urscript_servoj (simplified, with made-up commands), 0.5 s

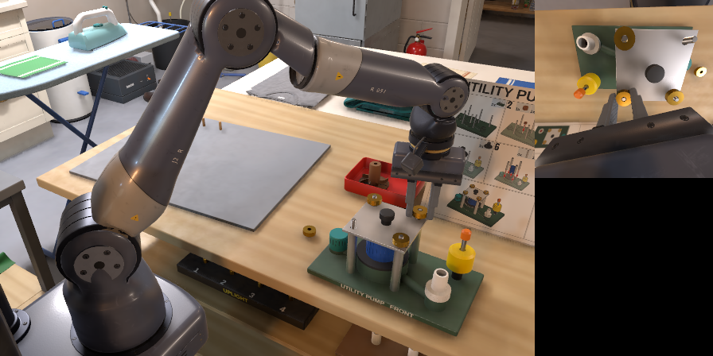R joints 42 42 66 0 72 123, 455 -357 135, 0 0 -100, -26 96 0, 24. Torso joints 487. Base. Camera -275 -528 651, 70 47 -53, 54 -84 -4
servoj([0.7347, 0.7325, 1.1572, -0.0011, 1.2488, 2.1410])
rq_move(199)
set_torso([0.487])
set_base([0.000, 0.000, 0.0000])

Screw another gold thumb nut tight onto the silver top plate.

servoj([0.7327, 0.7340, 1.1593, -0.0022, 1.2468, 2.8152])
rq_move(164)
